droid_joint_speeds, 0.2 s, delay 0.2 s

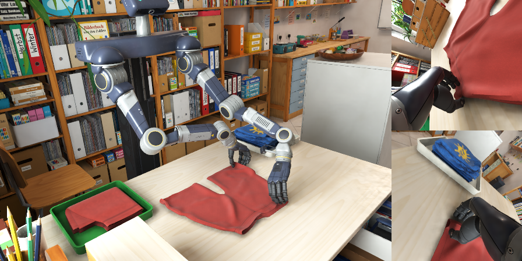R joints -17 42 -64 60 51 -48 -23, 363 227 16, 0 0 -100, 7 100 0, 33, tips 15 22 124, 21 71 126, 4 71 125, -13 71 121, -28 74 109. L joints 8 54 -24 22 63 -60 -109, 667 124 18, 34 1 -94, -5 100 0, 33, tips 15 -23 124, 21 -71 125, 4 -71 125, -13 -71 121, -27 -73 110. Torso joints 592. Base. Camera 1174 -756 717, -69 62 -38, 68 73 -5

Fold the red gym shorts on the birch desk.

[0.02, -0.01, 0.00, 0.01, 0.00, 0.00, -0.02, 0.74, 0.003, 0.017, -0.002, 0.000, -0.028, -0.001, 0.000, -0.020, -0.001, 0.000, -0.020, 0.000, 0.000, -0.022, 0.000, -0.01, 0.00, 0.00, 0.00, 0.00, 0.01, 0.01, 0.74, -0.001, -0.026, 0.000, -0.001, 0.021, -0.001, 0.000, 0.024, 0.000, 0.000, 0.023, 0.000, 0.000, 0.018, 0.000, 0.000, 0.000, 0.000, 0.00]
